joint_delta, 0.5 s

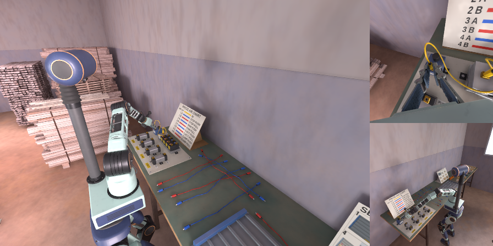R joints -74 63 -14 63 -39 22 71, 446 701 91, 59 40 -70, 55 -83 0, 13. Torso joints 368. Base. Camera -15 -695 818, 45 78 -43, 86 -50 -2

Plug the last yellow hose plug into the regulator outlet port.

R473514459520489467547487 B500500500
